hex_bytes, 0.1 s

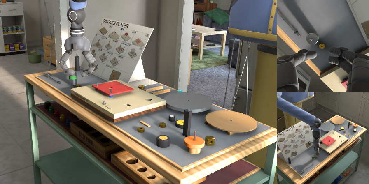R -257 431 1430, -1 100 0, 100 1 -4, 33, tips 0 -28 159, 15 27 161, -15 27 161. Base. Camera 500, 1 33 94, 100 -3 0

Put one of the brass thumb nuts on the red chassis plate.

8107F58727FB8007BCC7E800800800800800800800800800800800800
